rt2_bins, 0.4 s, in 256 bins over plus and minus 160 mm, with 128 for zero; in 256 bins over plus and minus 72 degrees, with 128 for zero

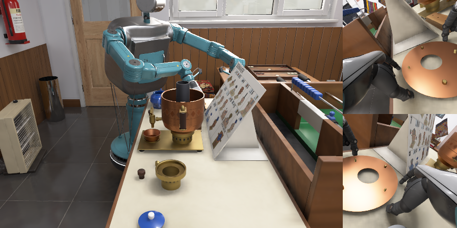R 596 -33 15, 14 22 -97, 86 -51 1, 47, tips 15 5 124, 15 89 125, 6 44 75. L 688 121 15, -12 -22 -97, -86 51 -1, 47, tips 16 -4 125, 15 -89 126, 6 -44 74. Base. Camera 1427 -1041 529, -66 63 -40, 69 72 -1

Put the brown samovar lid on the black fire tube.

0 131 135 127 128 128 128 132 128 128 128 128 128 128 128 128 128 125 121 127 128 128 128 131 127 128 127 128 128 128 128 128 128 128 128 128
